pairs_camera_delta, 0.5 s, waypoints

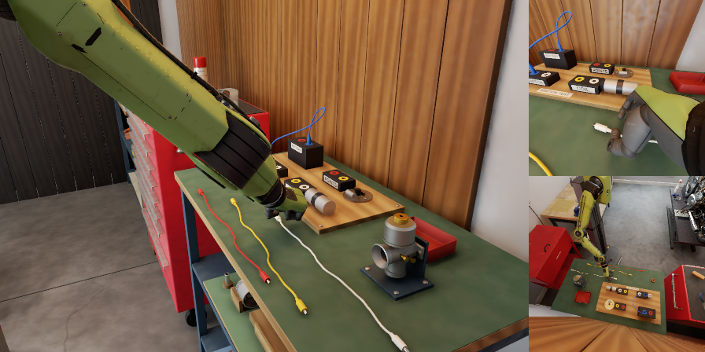R 46 101 1038, -17 60 78, 93 -16 33, 10, tips 18 29 106, 18 65 107, 6 44 74, -10 40 66. Base. Camera 518, -3 -93 -38

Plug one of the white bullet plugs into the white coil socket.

position x=-8 y=+13 z=+35 rotation rx=-0.7 ry=+0.5 rz=+0.0 grip=-1 thumb thumb_x=+0 thumb_y=+0 thumb_z=+0 index index_x=+0 index_y=-1 index_z=+0 middle middle_x=+0 middle_y=+0 middle_z=+0 ring ring_x=+0 ring_y=+0 ring_z=+0 | base forward=+0 left=+0 turn_left=+0.0
